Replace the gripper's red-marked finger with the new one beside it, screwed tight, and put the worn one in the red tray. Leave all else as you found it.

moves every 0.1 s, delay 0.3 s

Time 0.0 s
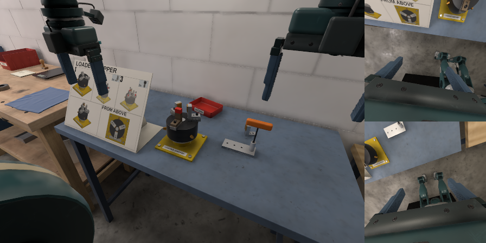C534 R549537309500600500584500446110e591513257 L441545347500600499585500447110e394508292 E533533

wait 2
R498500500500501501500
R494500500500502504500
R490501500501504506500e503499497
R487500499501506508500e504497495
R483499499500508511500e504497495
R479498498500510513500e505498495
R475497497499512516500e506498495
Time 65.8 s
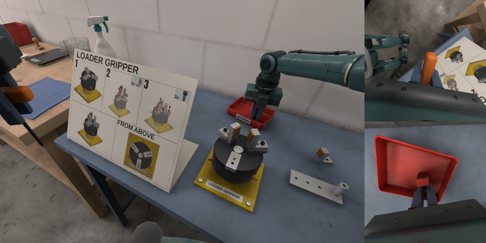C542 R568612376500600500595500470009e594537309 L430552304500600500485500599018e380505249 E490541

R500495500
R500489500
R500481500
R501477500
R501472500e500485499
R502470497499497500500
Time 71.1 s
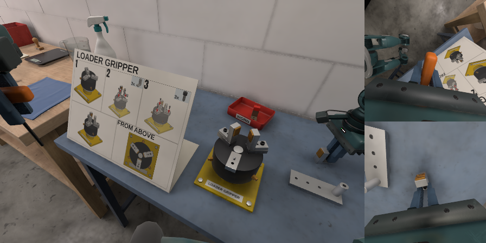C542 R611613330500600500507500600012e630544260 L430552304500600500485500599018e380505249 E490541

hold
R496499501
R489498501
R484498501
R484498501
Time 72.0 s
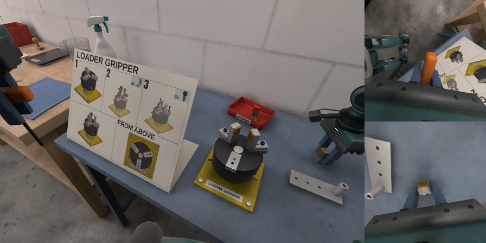C542 R605612331500600500507500600033e630543262 L430552304500600500485500599018e380505249 E490541

R500500500500500500467
hold
hold
hold
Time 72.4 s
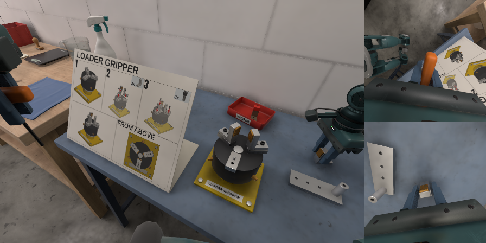C542 R604612331500600500507500600033e630543263 L430552304500600500485500599018e380505249 E490541

hold
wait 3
R500490500
R497478499500502500500
R486470496500512500500
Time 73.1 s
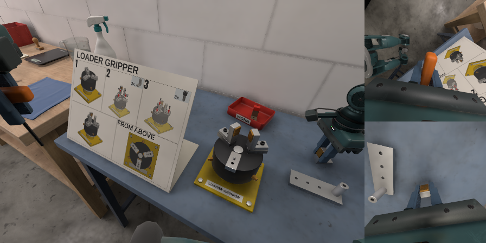C542 R604612331500600500507500600022e630543263 L430552304500600500485500599018e380505249 E490541

R474467493500522500500
R464465491500529500500
R460464490500531500500
R458464489499533500500
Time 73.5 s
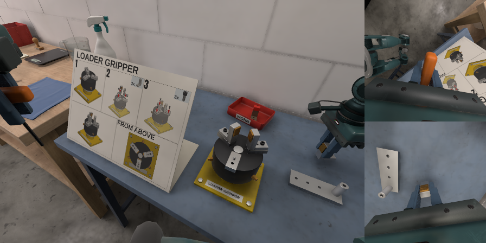C542 R601605330500600500513500599022e630543262 L430552304500600500485500599018e380505249 E490541

R459464490499534500500
R458465490499534500500
R458464490500534501500e489480522
R458465489500534501500e487478523
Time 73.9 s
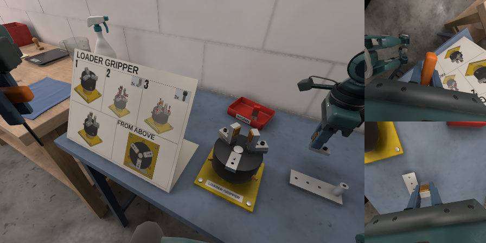C542 R585590326500600500554500584022e629540266 L430552304500600500485500599018e380505249 E490541

R458465489500534500500e484476525
R455469489499536500500
R453473489500538501500
R450481488500540501500
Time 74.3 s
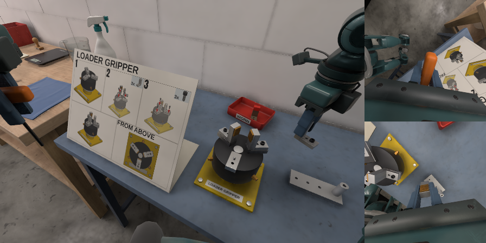C542 R568574322500600500588500548022e624532275 L430552304500600500485500599018e380505249 E490541

R449489488500541501500
R453500489500538501500e472476522
R461509491500531501500
R475519494500520502500
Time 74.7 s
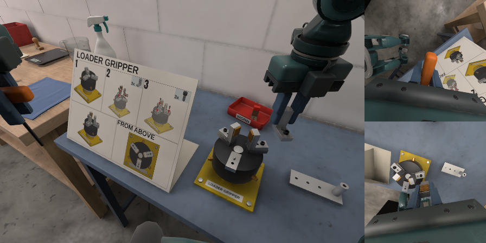C542 R551564318499600500600501504022e615522286 L430552304500600500485500599018e380505249 E490541

R488526498500510502500
R497527500
R500522500
R500512500500500500500
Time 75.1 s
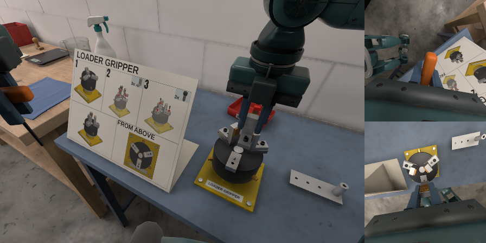C542 R532566313499600500589501454022e605515294 L430552304500600500485500599018e380505249 E490541

R500504500
hold
hold
hold
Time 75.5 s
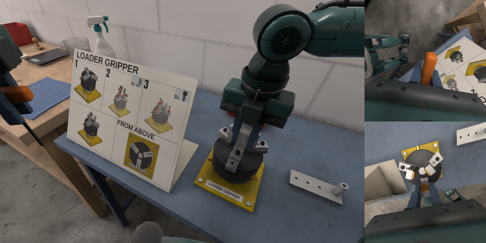C542 R531575313498600499588502452022e605518296 L430552304500600500485500599018e380505249 E490541

R500501500
R499503500
R499505501501500499500
R499505501
R499506500
R499506500
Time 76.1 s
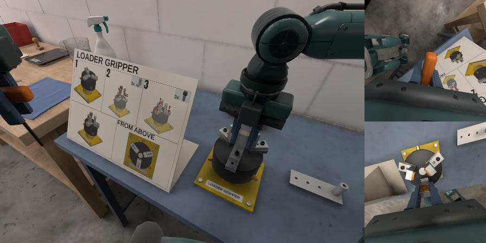C542 R531576313498600499588501452022e605519296 L430552304500600500485500599018e380505249 E490541

R500505500
R500505500
R500505500
R500505500
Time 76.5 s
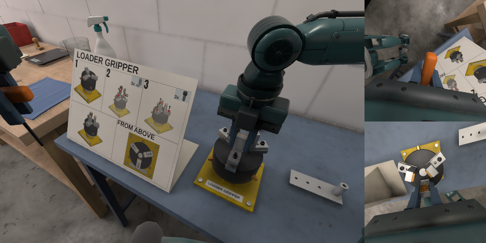C542 R530579313499600500588501452022e604519297 L430552304500600500485500599018e380505249 E490541

R500504500
hold
hold
hold
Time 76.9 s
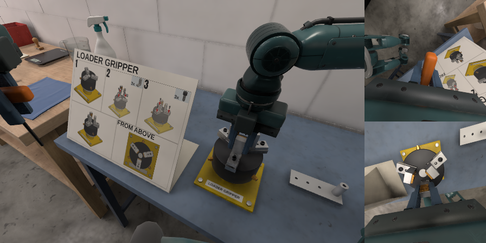C542 R531581313499600500588501452022e604520297 L430552304500600500485500599018e380505249 E490541

R500500500500500499515
hold
hold
hold
R500494500e500494498
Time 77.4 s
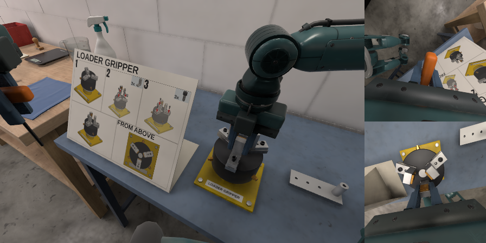C542 R531581313500600500588500452027e604520298 L430552304500600500485500599018e380505249 E490541

R500484500
R500474500
R500469500
R500468500500500500533
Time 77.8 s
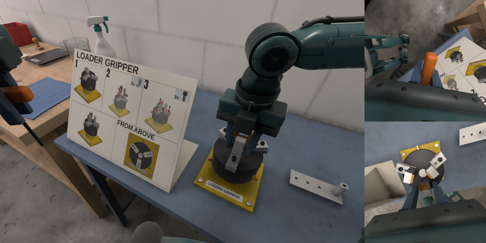C542 R531580313500600500588500452037e604520298 L430552304500600500485500599018e380505249 E490541

R500471500
R500480499
hold
R500499500
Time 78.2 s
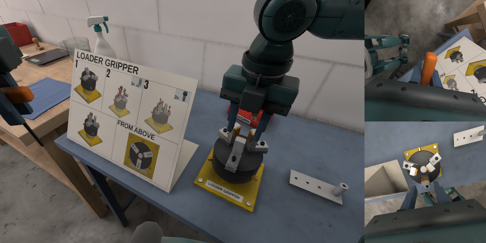C542 R531567313499600500588501452047e603515296 L430552304500600500485500599018e380505249 E490541

hold
hold
hold
R500500500
hold
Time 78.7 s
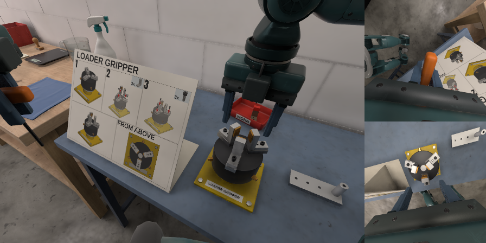C542 R531563313500600500588500452070e603513295 L430552304501600500485500599018e380505249 E490541

hold
B499499497
B498497489
B496494477
B493490464
B491487453
B489485443
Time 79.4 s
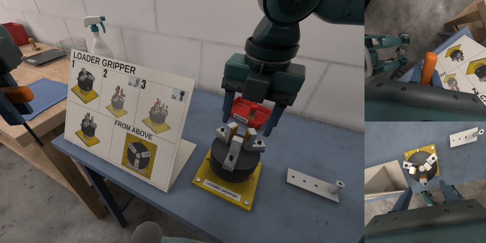C542 R531563313500600500588500452070e603513295 L430552304501600500485500599018e380505249 E490541

B487484435
B485482427
B484480424
B484479421
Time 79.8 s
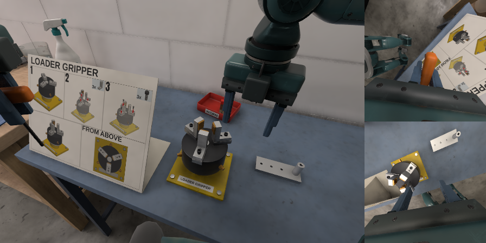C542 R531563313500600500588500452070e600513298 L430552304501600500485501599018e378505246 E490541

B484480420
B484481421
B485481426
B486482431
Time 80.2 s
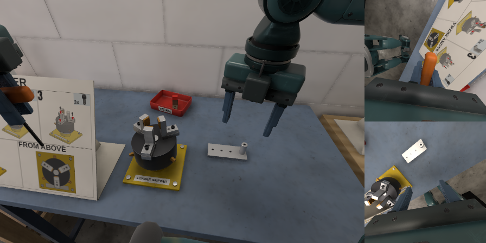C542 R531563313499600500588501452070e603513295 L430552304500600500485501599018e380505249 E490541

B488484438
B490487447
B492489458
B494492469
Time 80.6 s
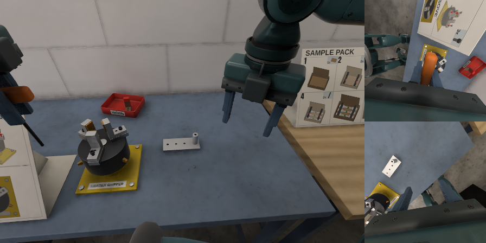C542 R530563313499600500588501452070e600513298 L430552304500600500485501599018e378505246 E490541

B496495481
hold
hold
hold
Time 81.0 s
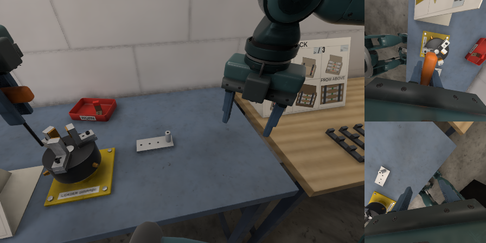C542 R530563313499600500588501452070e602513296 L430552304500600500485500599018e379505248 E490541

hold
hold
L500502499500497500500
L499505499500494501500
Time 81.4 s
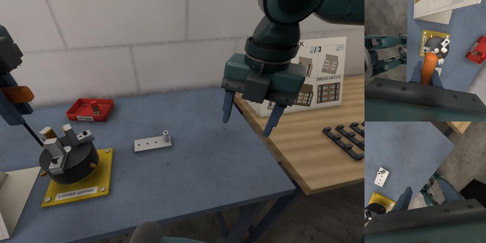C542 R531563313500600500588500452070e603513295 L430552304501600500485500599018e380505249 E490541

L499510500500495501500
L500514500
L500511500
L500505500
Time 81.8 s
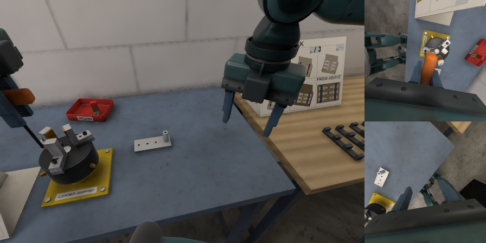C542 R531563313500600500588500452070e603513295 L430553304500600500480500598018e380506249 E490541

hold
hold
hold
L500508499500504500500
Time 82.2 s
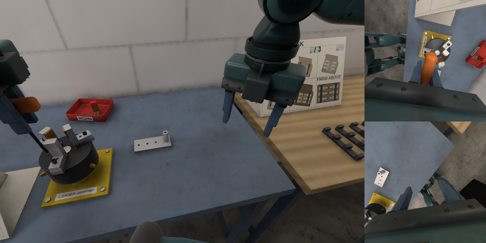C542 R531563313500600500588500452070e603513295 L430557304500600500480500598018e379507249 E490541

L500515499500508500500
L500515499
L500511500
L500509500
L500508500500504500500
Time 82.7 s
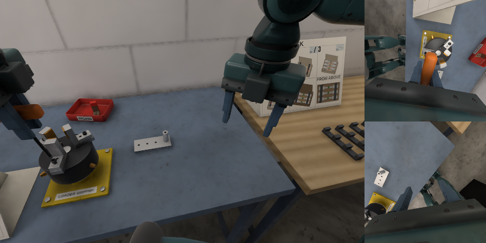C542 R531563313500600500588500452070e603513295 L430561304500600500486500599018e379508249 E490541

L499505499500524500500
L499503499500545500500e497506500
L499503499500557500500
L499503499500559500500
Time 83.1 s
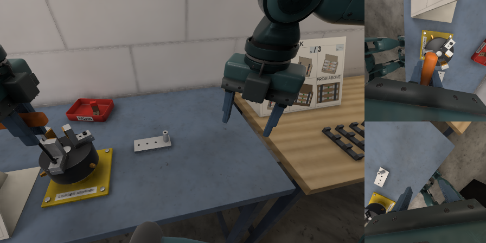C542 R531563313500600500588501452070e603513295 L430564304500600500492500600018e378510250 E490541

L498503499500560500500e497508501
L498503499500560500500
L498503500501559500500
L498503500501559500500e497508501
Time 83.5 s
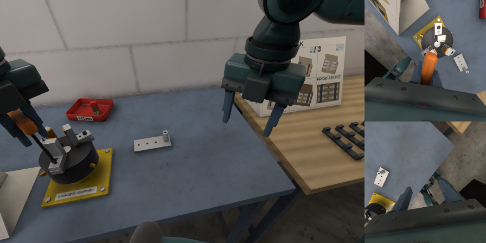C542 R531563313500600500588501452070e603513295 L430564304500600500566500575018e377513251 E490541

L498503501501560500500
L498502501500555501500
L499498501500534501500
L500493501500507500500
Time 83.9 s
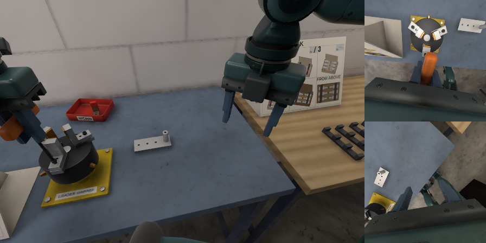C542 R531563313500600500588501452070e603513295 L429564303500600500600500500018e375516251 E490541

L500490500500476500500e502492498
L501491500500453500500e503488496
L502493500500443500500e503489497
L502494500500441500500e503490498
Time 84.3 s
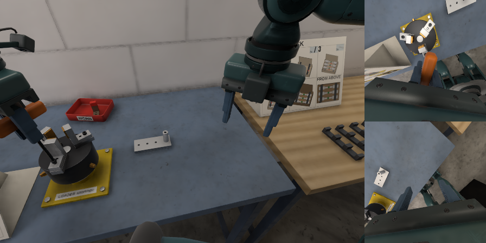C542 R531563313500600500588500452070e603513295 L429562303500600499594500467018e375518252 E490541

L502494500499441500500e503489497
L501494500500441499500e504490497
L501493501500441500500e504490497
L501494501500441500500e504489497
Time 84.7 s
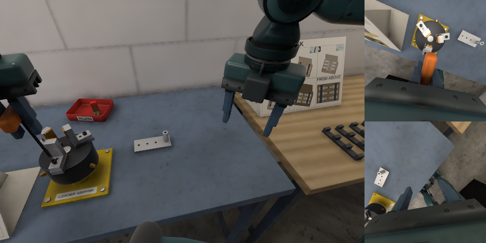C542 R531563313500600500588500452070e603513295 L430560303500600500589500546018e376514250 E490541

L501496502499440500500e504489497
L501498501500444499500e504490497
L500500501500465500500
L500500500500487500500
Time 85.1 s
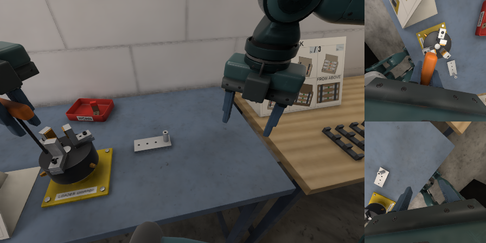C542 R531563313500600500588500452070e603513295 L430557304500600500524500597018e378509249 E490541

hold
hold
L500508500500501500500
L499515500500502500500
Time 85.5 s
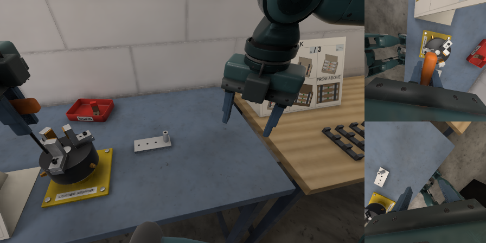C542 R531563313500600500588500452070e603513295 L430557304500600500481500598018e379506249 E490541

L499515500
L500511500
L500509500
L500508500500504500500
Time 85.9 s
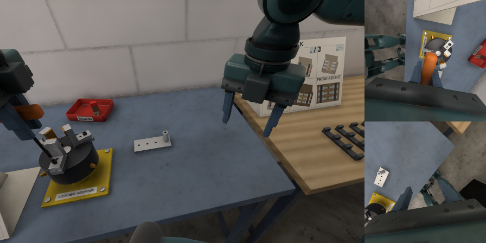C542 R531563313500600500588500452070e603513295 L430560304500600500483500599018e379508249 E490541

L500505499500525500500
L500502499500547500500e498506501
L499502498500559500500
L499503498500562500500
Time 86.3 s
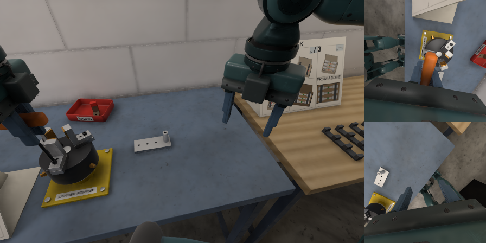C542 R531563313500600500588501452070e603514295 L430564304500600500489500599018e378509249 E490541

L499503499501562500500e496509502
L498503499500562501500
L498502499500561501500
L498502500500562500500e498508501
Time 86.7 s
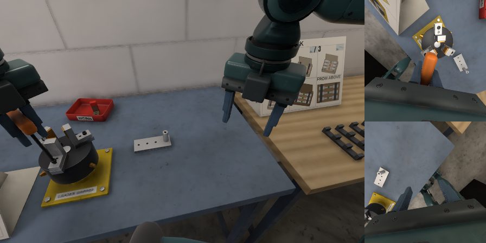C542 R531563313500600500588501452070e603513295 L430564304500600500557500582018e377512250 E490541

L498502500500562500500
L498502501501562500500
L498502501501562501500e498507502
L499502502500562500500
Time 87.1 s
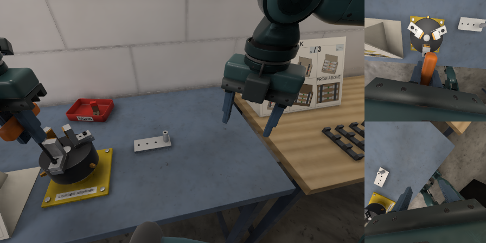C542 R531563313500600500588501452070e603513295 L429564303500600500600500497018e376516251 E490541

L499502502500561500500
L499502502501561500500e499506502
L500502502501562500500
L500502502501562500500
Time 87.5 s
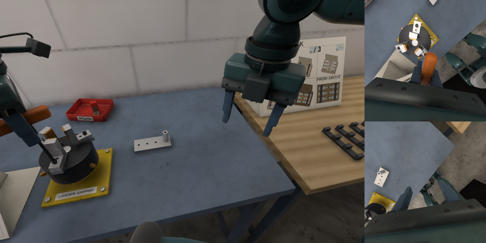C542 R531563313500600500588501452070e603513295 L429564304500600499561499421018e375519252 E490541

L500502502501562500500e500507504
L501502502501562500500
L501502502501561500500e501504504
L501502502500562500500
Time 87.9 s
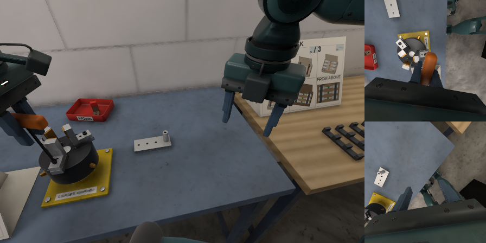C542 R531563313500600500588501452070e603513295 L428564304500600500477500403018e375521253 E490541

L501502502500561500500
L502502501501561500500e500506503
L502502501501562500500
L502502500501559500500
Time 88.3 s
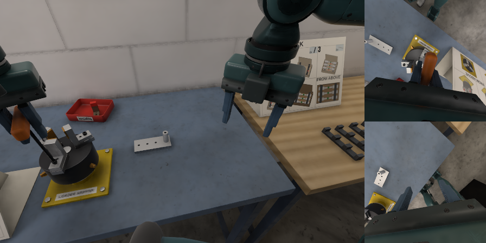C542 R531563313500600500588501452070e603514295 L429564305500600499410500456018e375524255 E490541

L501502500501537500500e500503501
L500502500501515500500
hold
hold
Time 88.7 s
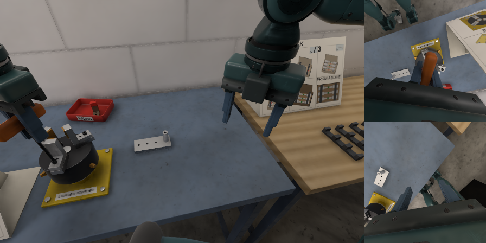C542 R531563313500600500588501452070e603513295 L430564305500600499407500536018e375526256 E490541

L500498501500498500500
L500494501500493500500
L499493501500473500500
L499496500500453500500e500493497
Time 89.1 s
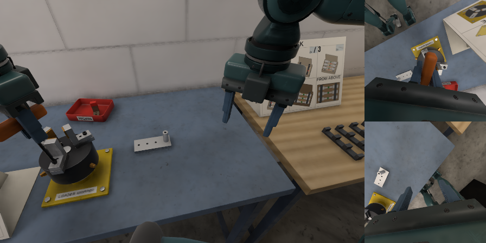C542 R531563313500600500588501452070e603513295 L430564305500600500409500541018e375526256 E490541

L498499500500442500500e500492496
L498500500500440500500
L499500499499440500500
L499500499499440500500e500494496
